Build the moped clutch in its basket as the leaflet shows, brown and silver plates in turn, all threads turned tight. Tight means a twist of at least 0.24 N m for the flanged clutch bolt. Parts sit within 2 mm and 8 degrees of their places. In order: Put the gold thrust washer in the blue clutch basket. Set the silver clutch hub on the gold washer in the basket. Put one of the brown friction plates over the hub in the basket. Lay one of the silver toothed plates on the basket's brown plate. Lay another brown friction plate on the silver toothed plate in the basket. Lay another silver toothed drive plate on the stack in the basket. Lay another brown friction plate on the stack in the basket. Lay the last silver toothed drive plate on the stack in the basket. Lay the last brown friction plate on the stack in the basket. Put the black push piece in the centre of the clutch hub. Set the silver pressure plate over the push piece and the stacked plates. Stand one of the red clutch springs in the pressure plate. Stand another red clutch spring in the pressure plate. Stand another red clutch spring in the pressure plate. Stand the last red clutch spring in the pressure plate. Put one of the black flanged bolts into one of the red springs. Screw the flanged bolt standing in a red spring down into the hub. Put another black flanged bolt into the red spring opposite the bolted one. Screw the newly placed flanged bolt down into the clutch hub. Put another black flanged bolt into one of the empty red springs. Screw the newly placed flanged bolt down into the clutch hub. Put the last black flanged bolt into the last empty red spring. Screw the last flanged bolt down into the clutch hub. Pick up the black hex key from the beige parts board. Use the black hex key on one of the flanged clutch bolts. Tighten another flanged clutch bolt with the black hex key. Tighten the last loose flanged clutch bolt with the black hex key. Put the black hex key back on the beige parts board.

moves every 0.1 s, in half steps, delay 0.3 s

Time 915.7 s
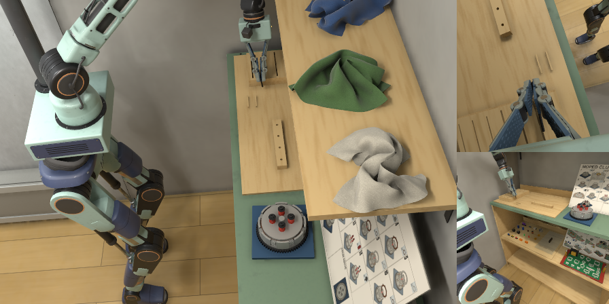C551 R499789564506594467402511514004e428677553

R510476388523598473500
R512480384526598477500
R513482381525598480500
R513484378524598482500
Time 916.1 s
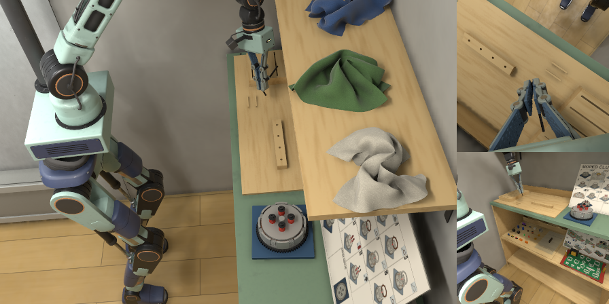C551 R500783542509597479438522575004e422666542

R515486377525598484500
R516488374526596486500
R516488374528598487500
R516490374527598490500
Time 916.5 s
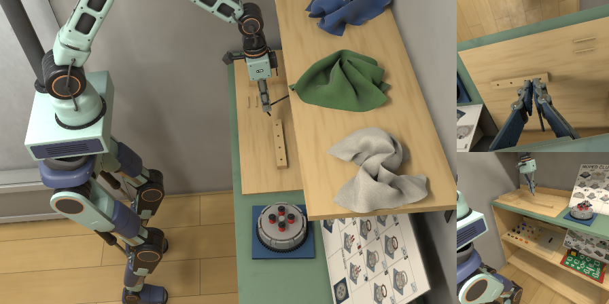C551 R502779516512599490510509599004e421662530

R517490376528596492500
R517490373530596495500
R517490373531594497500
R520490374532594499500
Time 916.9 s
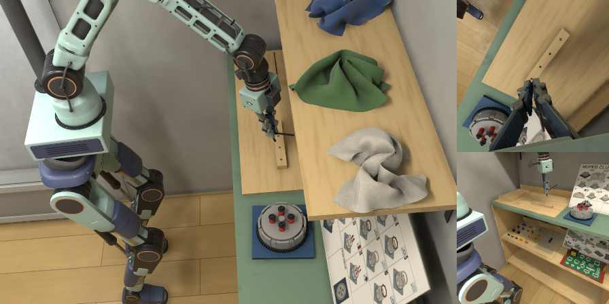C551 R505777488517599501574487566004e424663517

R518492375532594501500
R518494375533594503500
R519496377535594504500
R516502391534588505500
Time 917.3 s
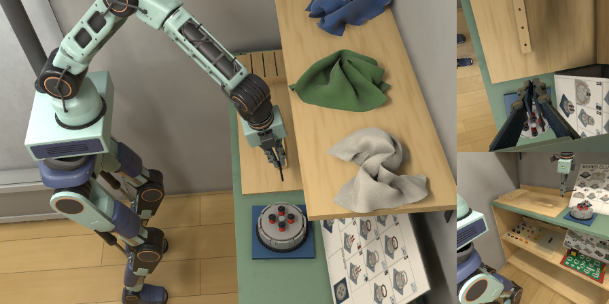C551 R508775460522597511598478496004e430670503

R514510409532580506500
R509516443525560506500
R504520469518540505500
R503514489508522502500
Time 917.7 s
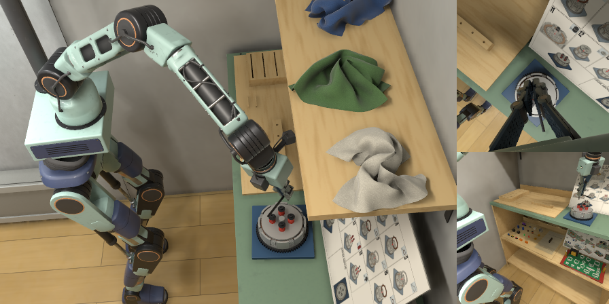C551 R510775436528594520574492433004e436683486

hold
hold
hold
R501502497499498503500
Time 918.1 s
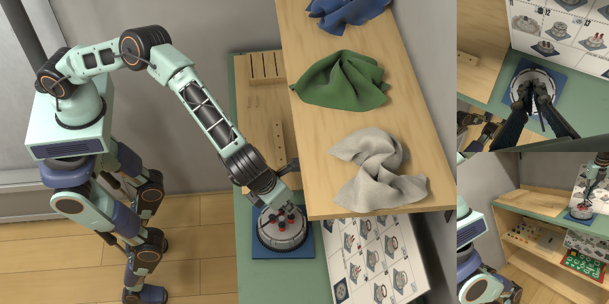C551 R511778432531593522559499419004e436687482

R501504494498498504500
R500506496
hold
hold
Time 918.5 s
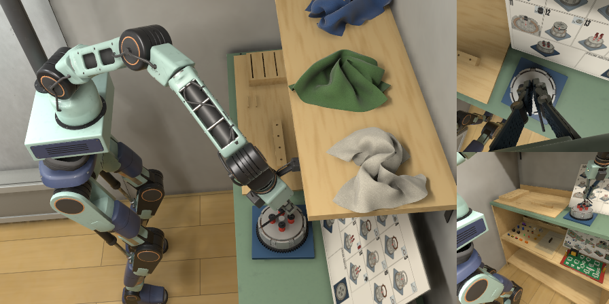C551 R511778432529593521560500420004e437688482

R500502500
R500506500
R500508500
R500508500e507506503
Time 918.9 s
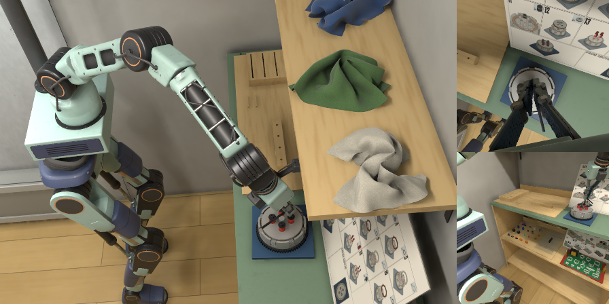C551 R511779432529593521560499420004e437688482

R500510500
hold
hold
R498508501501514502500
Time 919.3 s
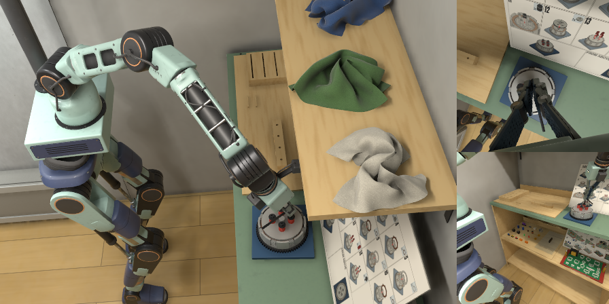C551 R511779432530593521560499420004e438689482

R498506501501522502500
R497506499498504501500
R499506498498482501500
R501506494501470502500
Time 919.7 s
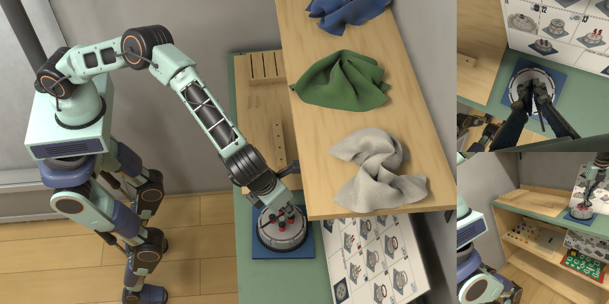C551 R511779432531593519553500415004e437687484

R502508496501472502500
R502508499500494500500
R498504501498518501500
R498500504498530501500
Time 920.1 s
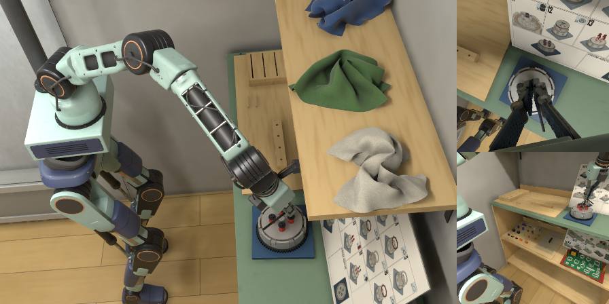C551 R511780431527593524567500426004e438692480

R498502504500528500500
R499502503500506500500
R498502501501482502500
R499502498501470502500
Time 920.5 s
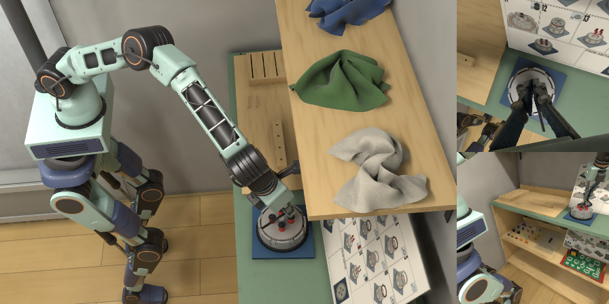C551 R511780432531593519554499416004e437687484

R498502497501472502500
R498502497500494500500
R496502498500516500500
R497504499500518500500
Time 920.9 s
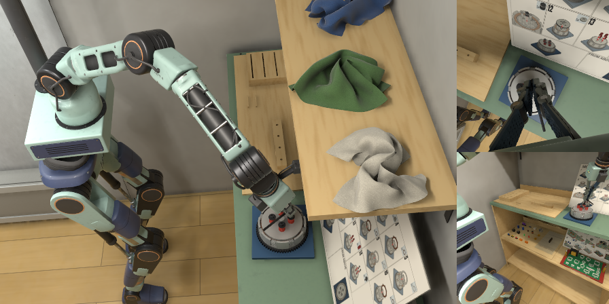C551 R511780431527593524567500426004e438691480

R500504500
hold
hold
R498504501498522501500
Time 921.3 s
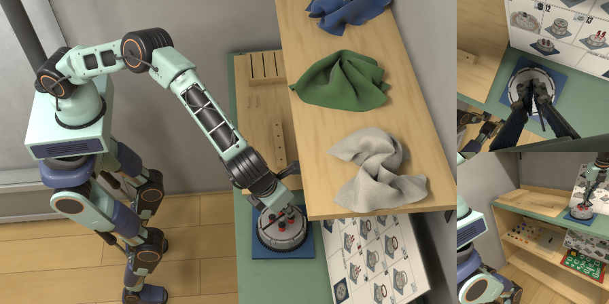C551 R511780432530593522560500420004e437689482

R497504502498542501500
R498504504498552501500
R498504504499554503500e501474551
R496504505501554502500
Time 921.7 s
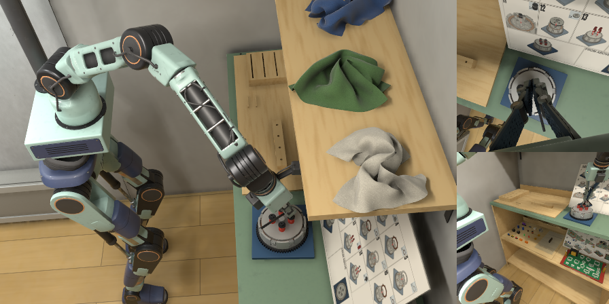C551 R511780432533593517548499412004e437686485

R498504504501550502500
R498504504501534502500
hold
hold
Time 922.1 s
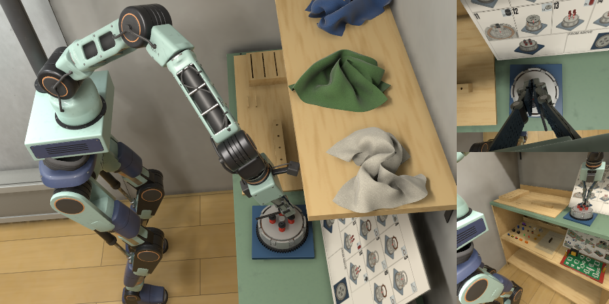C551 R511780433537593504514499401004e437680495

R499502498501490502500
R501500497498476501500
R501500497500472500500
R501498497500474500500
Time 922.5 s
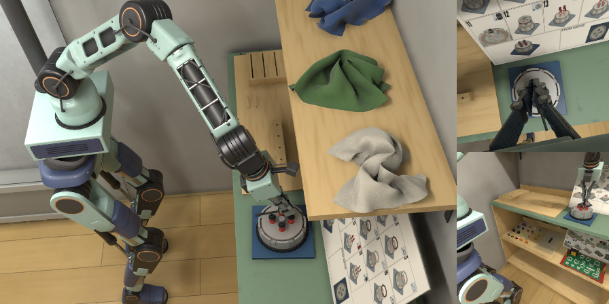C551 R510780433537593504512499401004e437680495

R502498499500484500500
hold
R500500500
hold
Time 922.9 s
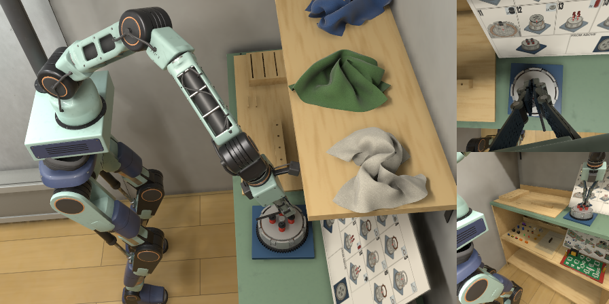C551 R511780432535593510529499404004e437682491

hold
R500496500500496500500
R500494500499494503500
R500494500499502503500
R500494500500508500500
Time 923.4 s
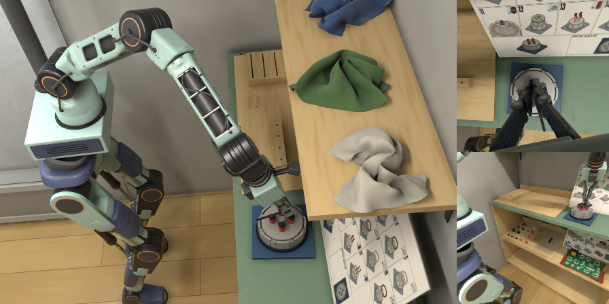C551 R511780432535593510531499405004e437682491

R501492502
R501494502500498500500
R500496500
hold
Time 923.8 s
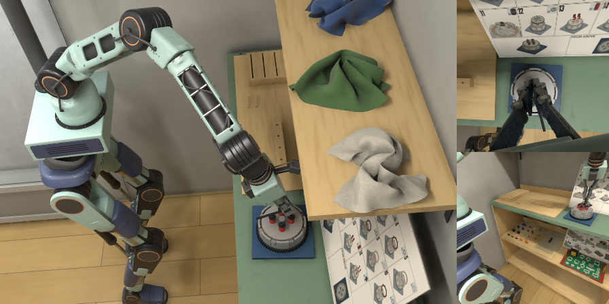C551 R511778432535593509528499404004e437682491

hold
hold
R494488499500492500500
R483478499500480500500
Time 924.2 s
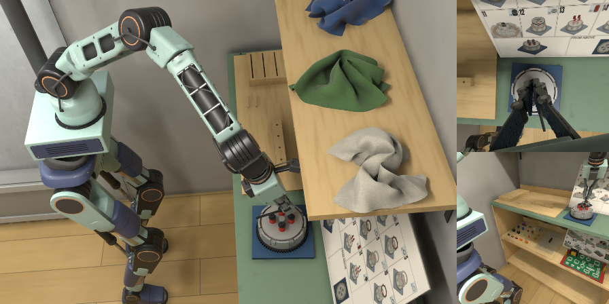C551 R511778432534593510530499405004e437682491

R462480496503462501500
R446496494504450500500
R452512495504454500500
R467520497503466501500
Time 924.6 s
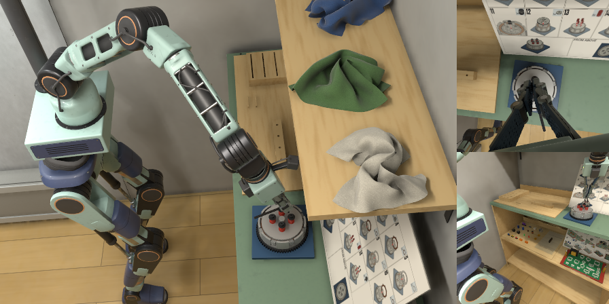C551 R506775432532594515544499410004e434680488

R486516500500482500500
R496506500500494500500
hold
hold
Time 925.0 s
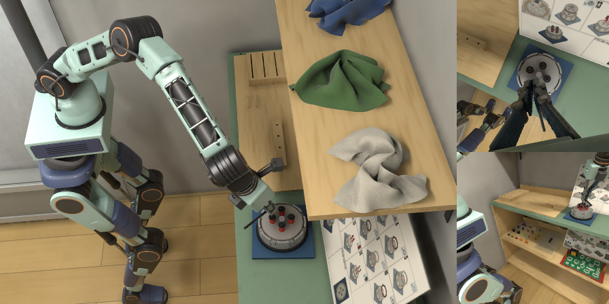C551 R499778431527593524565500424004e433682482

R502502499
R500504500499500498500
R500504500
R500502500
R500502500
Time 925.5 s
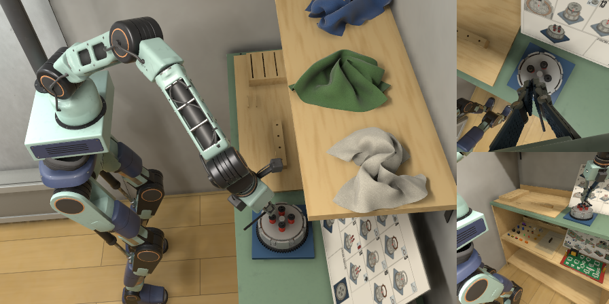C551 R499778431527593524566500425004e433682482

R500504500
R500506500
R500506500
R500506500
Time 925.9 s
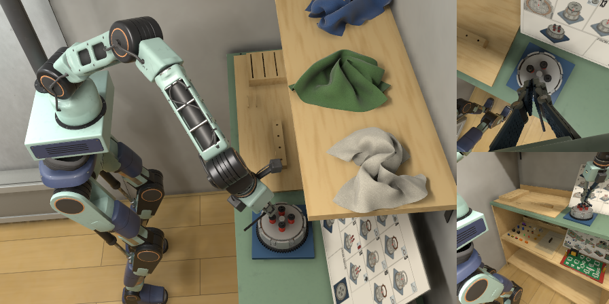C551 R499779432528593524566500425004e433682482

R500506500
hold
hold
hold
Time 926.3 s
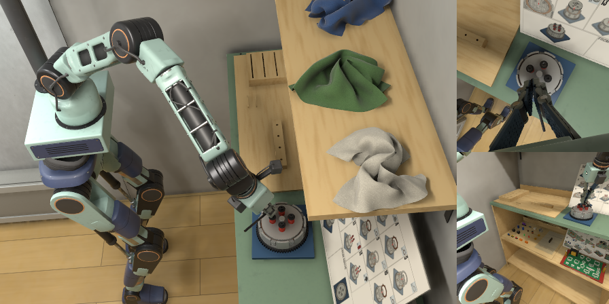C551 R499780432528593524566499425004e433682482

R498502501500522500500e500486523
R497502502500544500500
R498502504498552501500
R499502503498552501500
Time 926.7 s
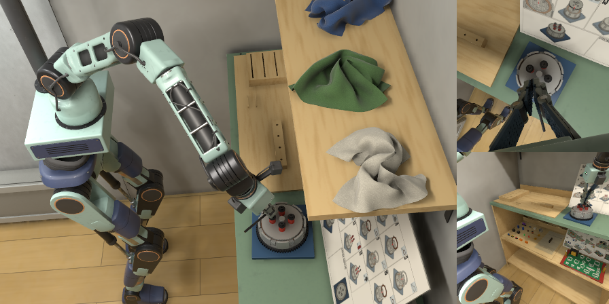C551 R499780432528593524564500424004e433681484

R499502503499552503500
R499502503501548502500
R498502501500530500500
hold
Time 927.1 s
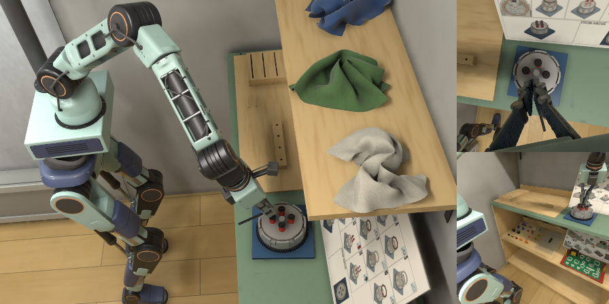C551 R499780433536593511531499405004e432675493

hold
R499502498501516502500
R500502500500528500500
R500502500498534501500
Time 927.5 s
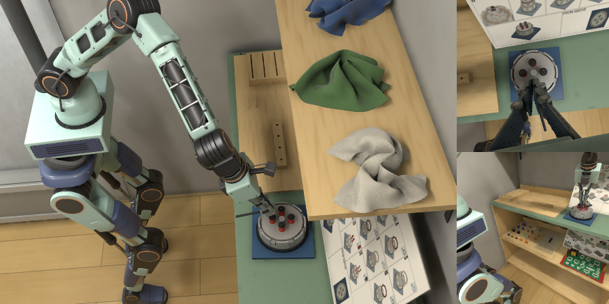C551 R498780433537593504515499401004e432674496

R500502500500532500500
R500502500500522500500
hold
hold
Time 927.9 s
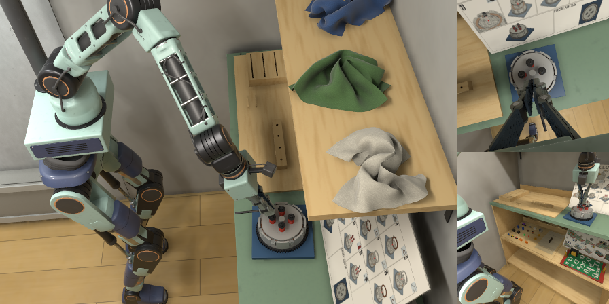C551 R498780433537593498497499400004e432672501

R501500497500492500500
R500500496500480500500
R501500494500474500500
R501500497500476500500
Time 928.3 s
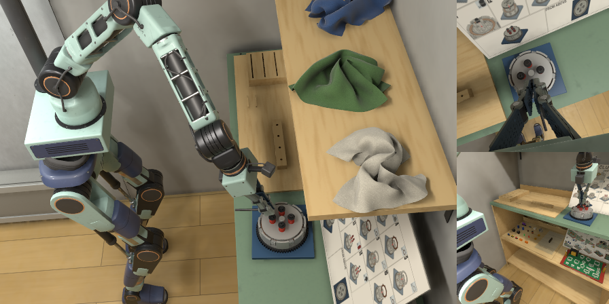C551 R498780434537593496492499400004e432672501

R502500499498484501500
hold
hold
R501498497500498500500
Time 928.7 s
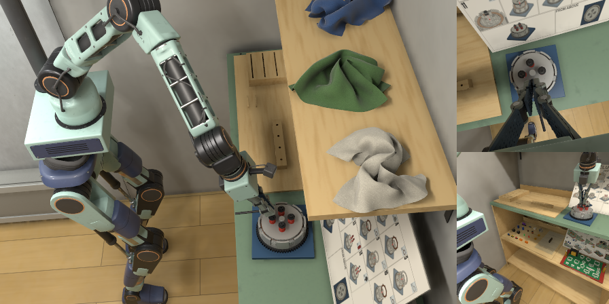C551 R498780433537593503509500400004e432673497

R501496497500496500500
R501494497500500500500
R501492497500506500500
R500492500
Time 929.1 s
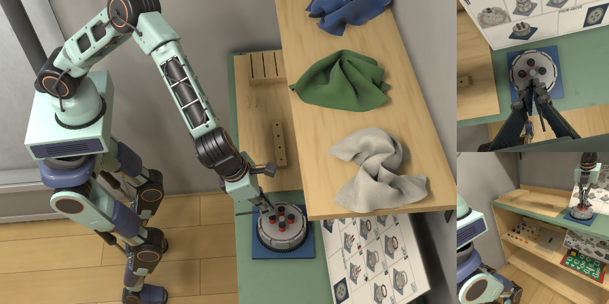C551 R498780433536593503511499401004e432674496

R501494502500500500500
hold
R500498500
hold
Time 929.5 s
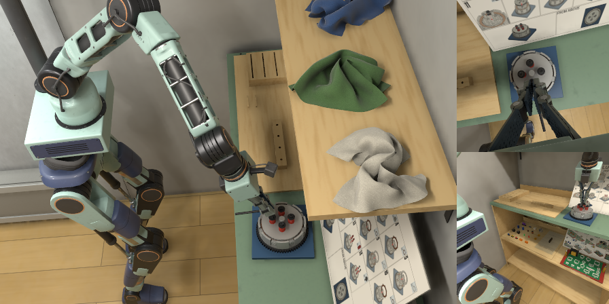C551 R498779432536593503509499400004e431673497

hold
R504490495500488500500
R510480489500474500500
R520486476501452502500
R529498467503436501500
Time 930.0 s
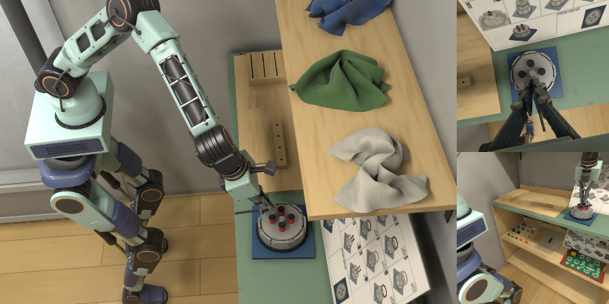C551 R499778432536593503510499401004e431673496

R525512468503442498500
R514518482502460496500
R507510493500480496500
hold
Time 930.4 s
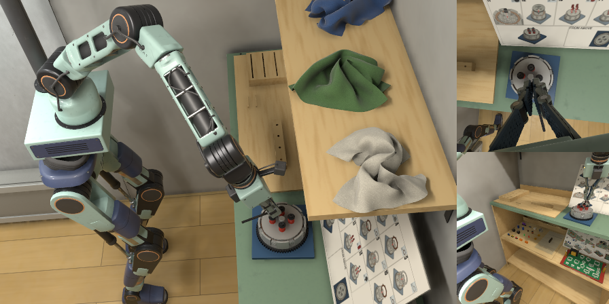C551 R503776427531594517547501411004e434684482

hold
R500500500500500500500
R500500500
hold
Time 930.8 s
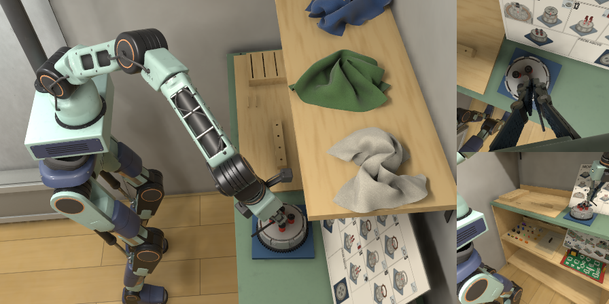C551 R504778425530593521558500418004e435687479

R500502500
R503504501
hold
R501502502
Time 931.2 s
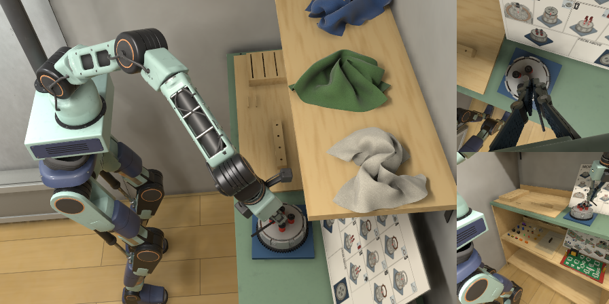C551 R504778425530593521558500419004e435687479

R500502500
R500504500
R500506500
R500506500
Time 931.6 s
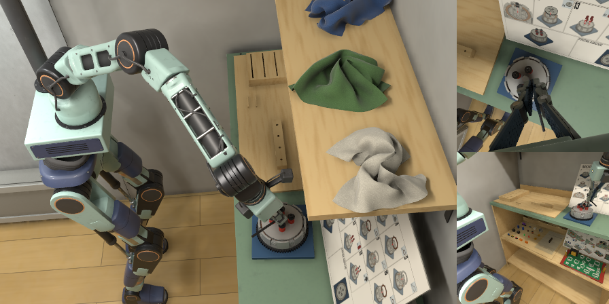C551 R505779425530593521558500419004e435687479

R500506500
R500508500
hold
hold
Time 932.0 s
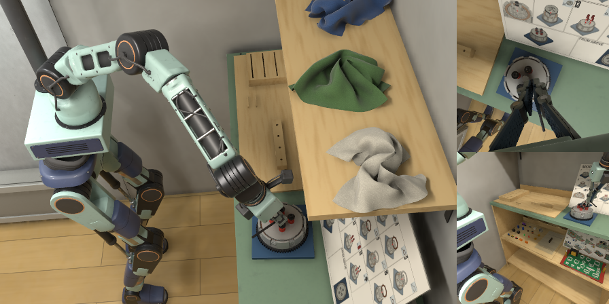C551 R505780425530593522558500419004e435688479

hold
R498502501498520501500
R498502501498542501500e501472542
R498502504498550501500
R499502503500550500500
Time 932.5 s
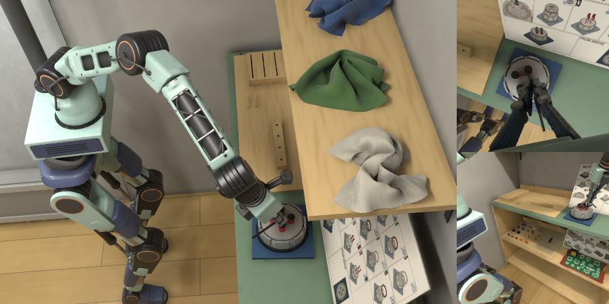C551 R505780425531593521557500418004e435687480

R499502503500552500500
R499502503498548501500
R499502503499530503500
R500502500
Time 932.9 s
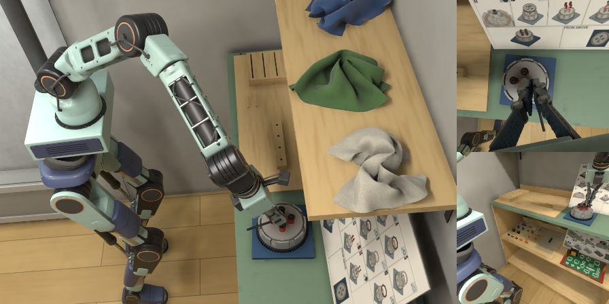C551 R504780426537593508523499403004e435680490

hold
hold
R500502500500516500500
R499502503500532500500
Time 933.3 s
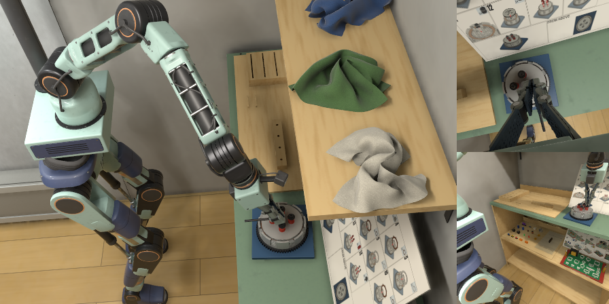C551 R504780427537593501504499400004e435679493

R499502503498540501500
R501504502498540501500
R501504502500540500500
R500504500500536500500
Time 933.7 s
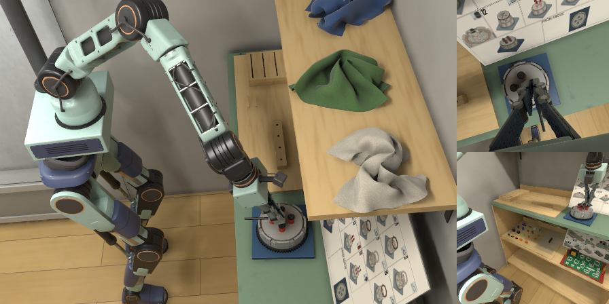C551 R504780427537593495489500401004e436677499

R500504500500524500500
hold
hold
R502504499501522502500
